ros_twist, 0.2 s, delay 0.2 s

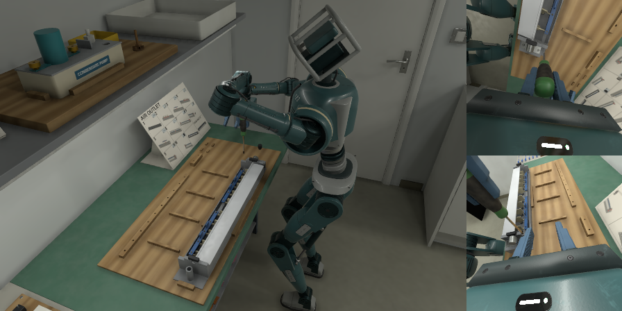R 440 -19 1017, 0 87 -50, 100 0 0, 44. L 350 48 1076, 0 0 -100, 99 11 0, 29. Base. Camera -116 1262 1828, 32 -75 -58, -93 -37 -3

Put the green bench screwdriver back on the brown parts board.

right_twist: {linear: {x: 0.000, y: 0.000, z: 0.000}, angular: {x: 0.00, y: 0.00, z: 0.00}}
right_gripper: {position: 0.044}
left_twist: {linear: {x: 0.123, y: 0.049, z: -0.067}, angular: {x: -0.42, y: 0.27, z: 1.93}}
left_gripper: {position: 0.000}
cmd_vel: {linear: {x: 0.000, y: 0.000}, angular: {z: 0.00}}
